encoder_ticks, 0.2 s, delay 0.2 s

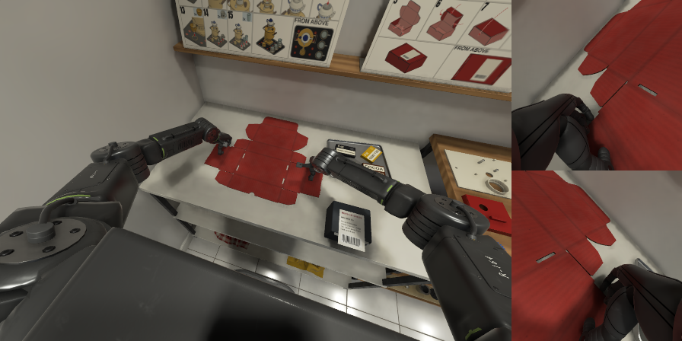R joints 62 18 -92 67 39 -52 62, 602 -63 781, -10 -1 -100, 99 8 -10, 29, tips 13 11 91, 13 68 91, 5 37 62, -8 34 56, -18 33 50. L joints 52 44 -70 62 61 -40 16, 612 330 782, -10 1 -99, -99 10 10, 29, tips 13 -11 91, 13 -68 92, 5 -37 63, -8 -34 55, -18 -33 50. Torso joints 759. Base. Head 18 55. Camera 123 23 1418, 54 18 -82, 31 -95 0
2752,2257,1004,2805,2495,1459,2757,29,13,11,91,13,68,91,5,37,62,-8,34,56,-18,33,50,2636,2543,1246,2748,2736,1593,2234,29,13,-11,91,13,-68,92,5,-37,63,-8,-34,55,-18,-33,50,759,0,0,2048,2253,2674

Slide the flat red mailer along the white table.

2728,2328,978,3012,2412,1374,2884,28,13,12,91,13,68,92,5,37,63,-8,34,56,-18,33,51,2560,2672,1247,2969,2632,1590,2394,28,13,-11,91,13,-67,93,5,-36,63,-8,-34,55,-18,-33,49,759,0,0,2048,2252,2674
